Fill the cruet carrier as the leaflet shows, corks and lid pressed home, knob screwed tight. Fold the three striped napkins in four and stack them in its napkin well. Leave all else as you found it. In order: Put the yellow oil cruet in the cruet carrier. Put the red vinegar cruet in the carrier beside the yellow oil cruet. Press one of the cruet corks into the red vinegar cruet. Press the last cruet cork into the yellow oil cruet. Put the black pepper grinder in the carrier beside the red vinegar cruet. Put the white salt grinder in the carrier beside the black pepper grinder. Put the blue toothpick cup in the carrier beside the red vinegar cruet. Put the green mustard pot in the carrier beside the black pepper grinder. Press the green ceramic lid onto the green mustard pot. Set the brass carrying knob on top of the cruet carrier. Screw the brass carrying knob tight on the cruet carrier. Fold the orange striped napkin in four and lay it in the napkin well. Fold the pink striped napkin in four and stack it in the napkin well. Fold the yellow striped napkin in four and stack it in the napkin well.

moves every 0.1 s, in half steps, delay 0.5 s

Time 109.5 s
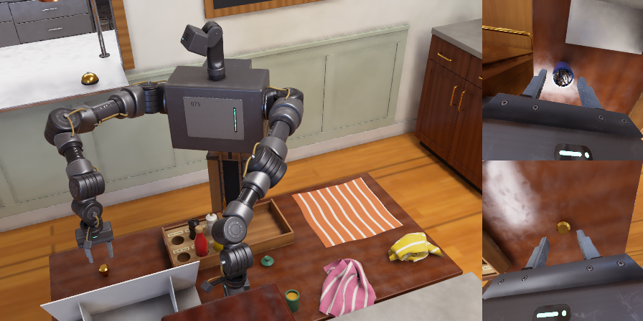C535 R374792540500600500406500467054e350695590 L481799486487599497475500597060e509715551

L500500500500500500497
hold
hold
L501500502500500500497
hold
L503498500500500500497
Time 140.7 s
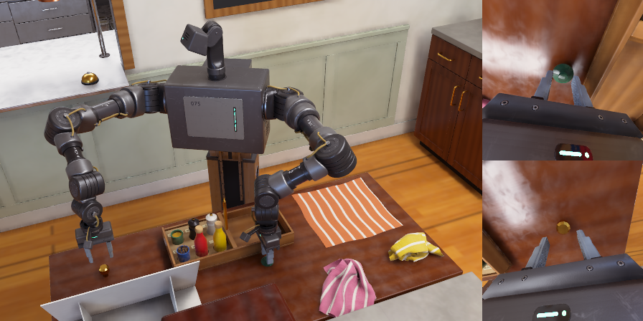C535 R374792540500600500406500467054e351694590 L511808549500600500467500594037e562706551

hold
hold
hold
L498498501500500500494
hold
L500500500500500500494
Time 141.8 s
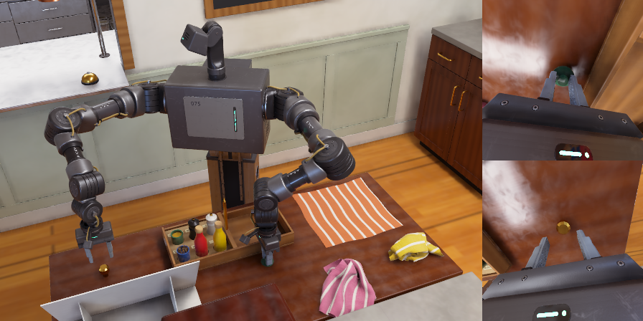C535 R374792540500600500406500467054e351694590 L511809549500600499467501594019e561706551

L500488500500500500494
L500474497
L499450496
L498432494
L496416493
L495414491e508434512
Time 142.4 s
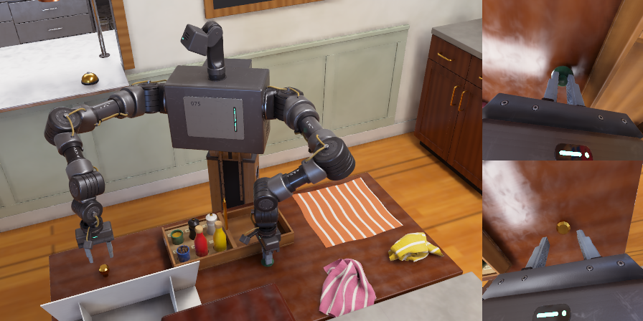C535 R374792540500600500406500467054e351694590 L511809549500600500467501594016e561706551

L488420489e498440510
L476432487e484448506
L453452485e459464495
L435472482e437478488
L419488479
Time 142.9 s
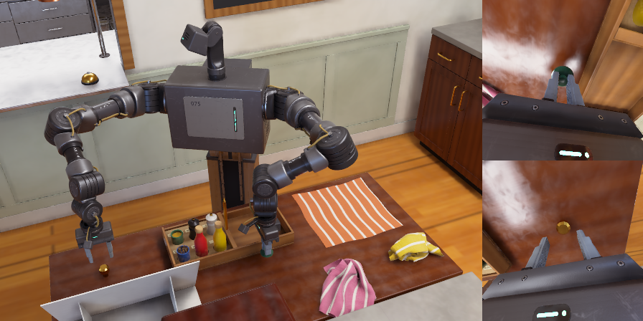C535 R374792540500600500406500467054e351694590 L510792547500600499467501594016e563695553

L412494477
L411496479
L414494479
L414494479
L411494479
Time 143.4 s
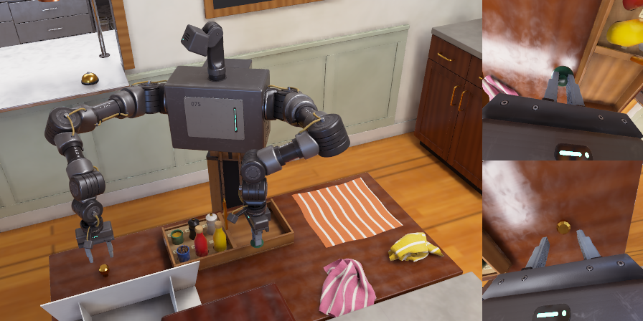C535 R374792540500600500406500467054e351695590 L498782544501600500467501594016e553687552

L412496480e415500502
L412496480e411496507
L412496486
L411496494
L410498503
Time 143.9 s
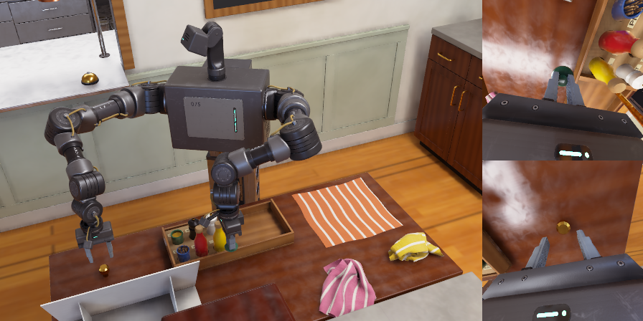C535 R374792540500600500406500467054e351695590 L477781539501600500467500594016e532688550

L413500509
L420500520
L431500533
L446500554
L459500569
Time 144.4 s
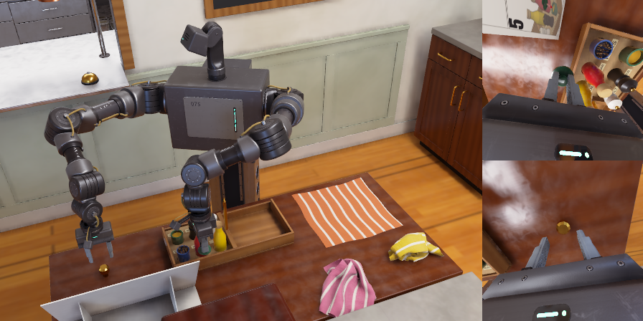C535 R374792540500600500406500467054e351695590 L456780536501600500467500594016e511688553

L469498581e478494511
L470498586501500502500e478494511
L470498586
L469502584
L474508572
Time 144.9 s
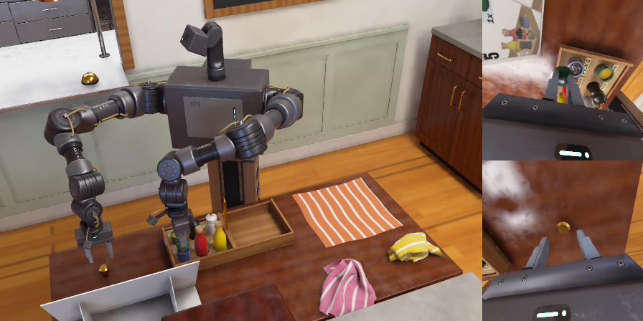C535 R373793540500600500406500467054e351695590 L440780546501600499467501594016e497690557

L480514559
L487526537
L494534521
L498532507
L500522500
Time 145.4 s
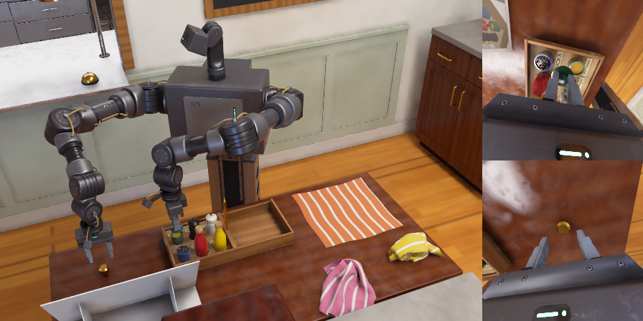C535 R374792540500600500406500467054e351695590 L434781566500600500467500594016e491690560

L502512499
hold
hold
hold
L500500500500500500490
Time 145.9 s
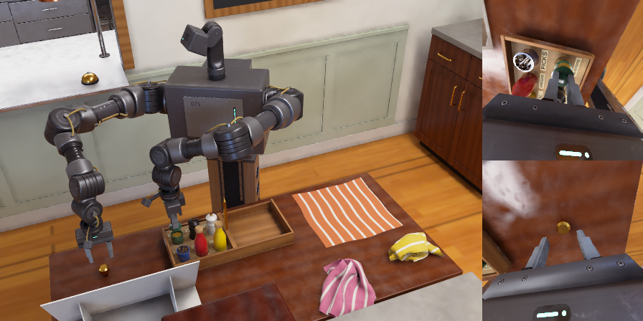C535 R374793540500600500406500467054e351695590 L432787571500600500467500594016e488695561

L501504502
L501506502
L503508503
L500508503
L501510504
L500510503
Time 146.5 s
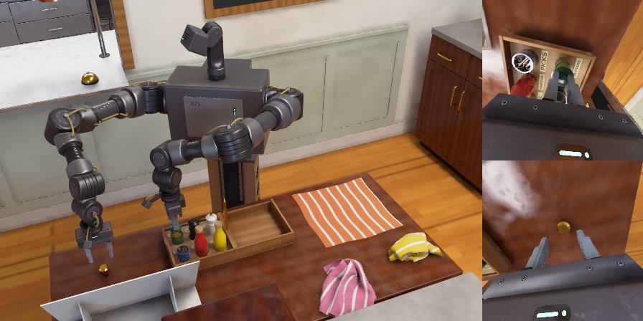C535 R374792540500600500406500467054e350695590 L432788571500600500467500594016e488696560

L501510502
L501508502
L501508502
L501510502
L500510500
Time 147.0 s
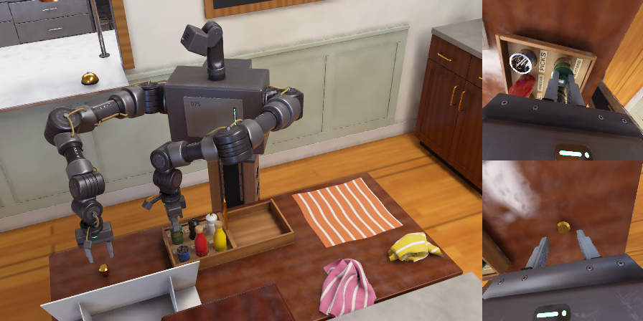C535 R374792540500600500406500467054e350695590 L432790572500600500467500594016e487698560

L500510500
L500508500
L500510500
L500510500
L500510500e498498501
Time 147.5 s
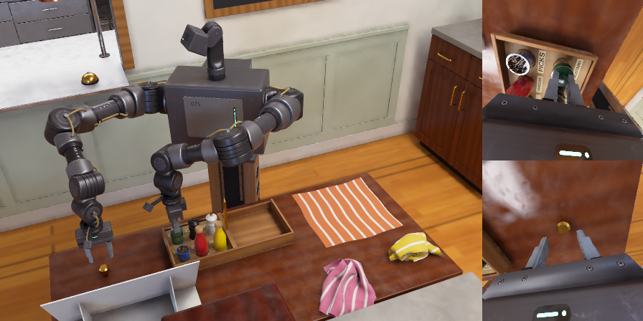C535 R374792540500600500406500467054e350695590 L432792572500600500467500594016e487700560

L500508500e498496501
L500500500e502502499
hold
hold
hold
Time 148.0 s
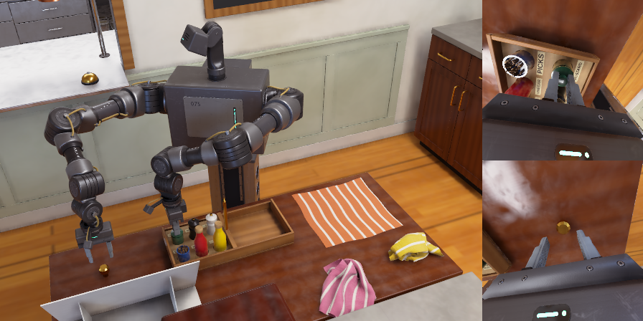C535 R374792540500600500406500467054e351695590 L432795572500600500467500594016e487701560

hold
hold
L501502502
L501506502
L501512502
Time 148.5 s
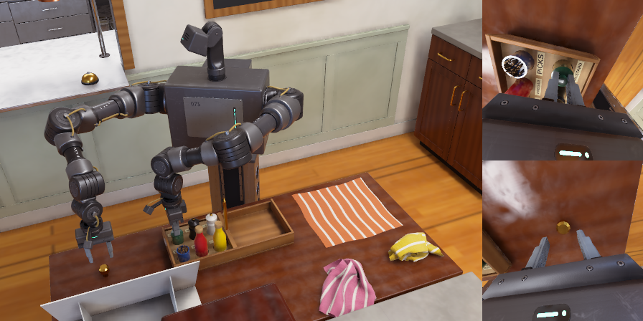C535 R374792540500600500406500467054e350695590 L432794572500600500467500594016e487701560

L501518502
L500522500
L500524500
L500528500
hold
L500530500
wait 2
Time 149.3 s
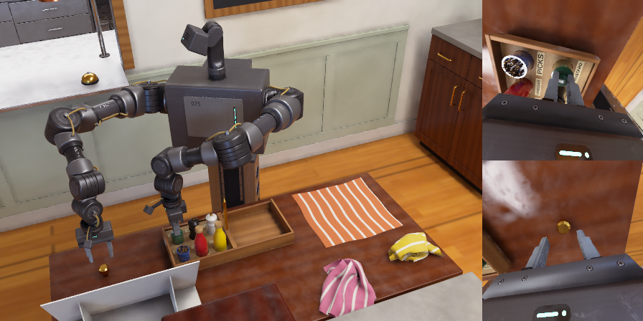C535 R374792541500600500406500467054e351695590 L432795572500600500467500594016e486701560

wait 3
L499508498
L500512500
L500508500
L501502502
hold
L500500500
hold
hold
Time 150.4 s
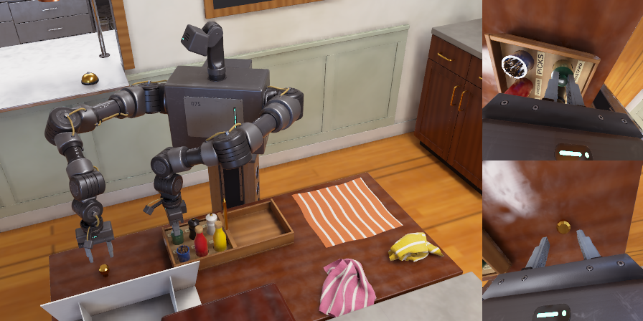C535 R374792540500600500406500467054e350695590 L432795572500600500467500594016e487702560

L501500502500500500524
hold
hold
hold
hold
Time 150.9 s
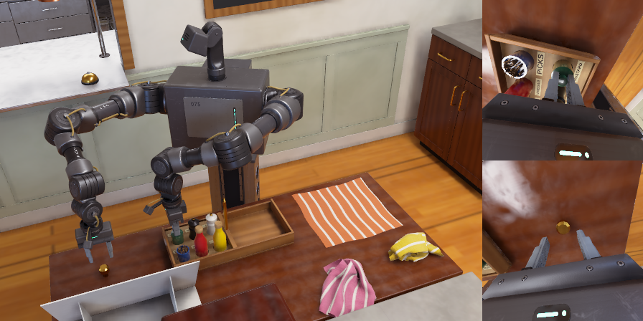C535 R374792540500600500406500467054e350694590 L432795572500600500467500594016e487702560

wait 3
R500502500 L500488500
R500504500 L500472500
R500506500 L500446500
R501508502 L500426500e505432509
R501510502 L500408500e507410515
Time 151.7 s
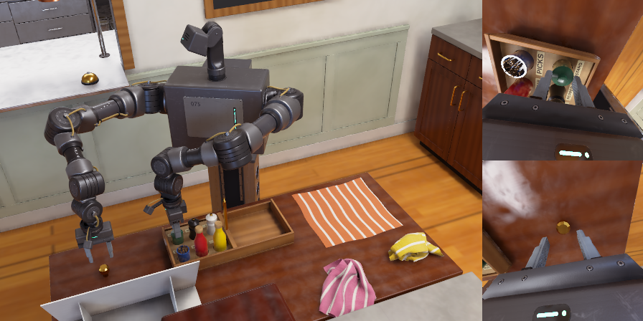C535 R374792540500600500406500467054e350695590 L432795572500600500467500594040e487702560

R501510502 L503404500e511412517
R500510500 L510408499
R500510500 L522414495e530428511
R500512500 L542424488e548424507
R500510500 L561434482e562432499
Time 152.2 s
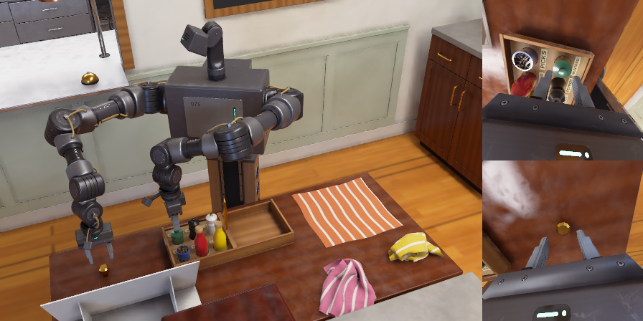C535 R374794540500600500406500467054e351695590 L432781572500600500467500594040e488690562

R500510500 L575444483500500500500
R502510499 L581452487
R503512500 L586466493
R500512500 L589478503
R500510500 L593490513
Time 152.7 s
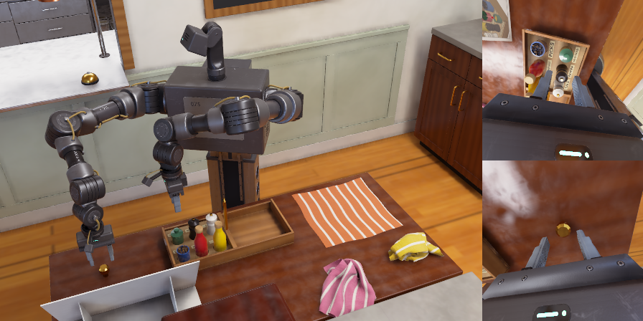C535 R373797540500600500406500467054e351697589 L439762570500600500467500594040e497672563

R500510500 L595496519e586488493
R501510502 L596500521
R501510502 L598500522
R500510500 L598500522
R500510500 L598500522
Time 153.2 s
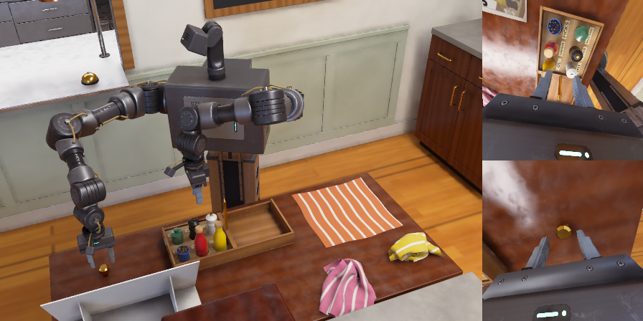C535 R373799540500600500406500467054e351699589 L459754569500600500467500594040e518666559

R500512500 L598500522
R500510500 L592500522e587496516
R500508500 L568500515
L542500509
R500504500 L524500506
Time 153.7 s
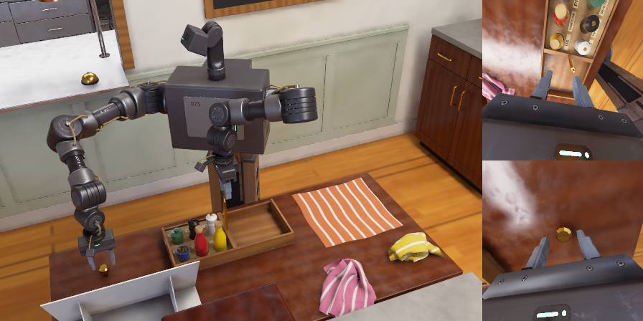C535 R374802540500600500406500467054e351701588 L483754573500600500467500594040e540665559

L518500503
L520500504
R500500500 L522500505
L522500507500502500500e516482515
R500502500 L518504511500504497500e491424545
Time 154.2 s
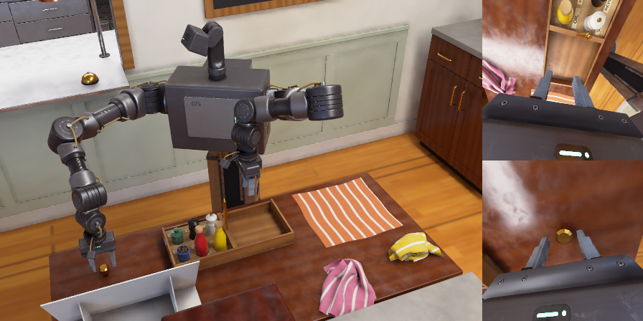C535 R374803540500600500406500467054e351702588 L498754577500600500467500594040e554665561

L518502509502502499500e467366588
R498504501 L519502510503500497500e431340619
L522496505502498499500e403350633
R500502503 L521494500500496500500e415398604
R500502500 Le459454553
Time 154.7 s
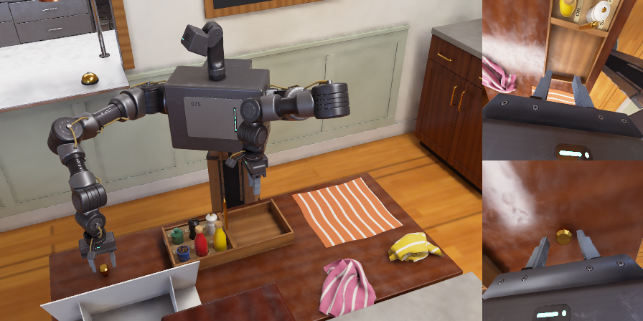C535 R374804540500600500406500467054e351702588 L503754578500600500468500595040e557660565

R502504499
R503504497
hold
R498502501
hold
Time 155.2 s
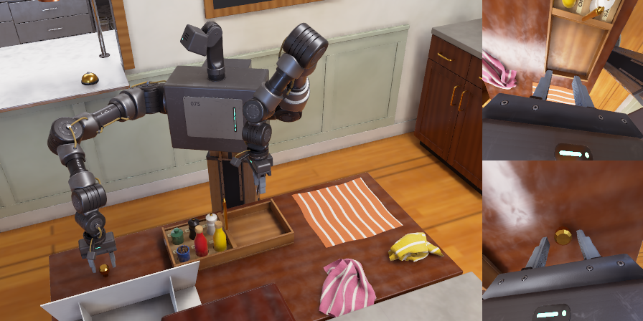C535 R373805541500600500406500467054e351703588 L506754579501600500467500594040e541632589

hold
L502500499
hold
hold
R501500502500500500460
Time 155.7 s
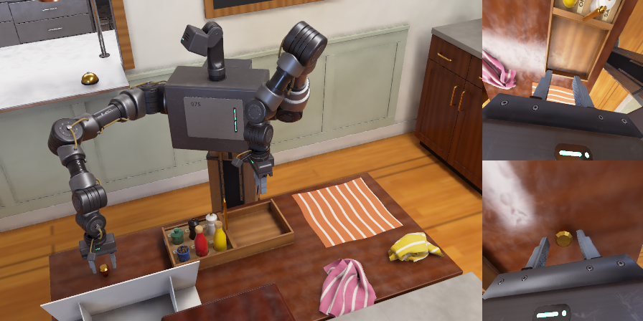C535 R373805540500600500406500467054e352703588 L507754579501600501467500594040e541632589

R501500502500500500460
R500500500500500500460
R500500500500500500460
R500500500500500500490
R500500500500500500490
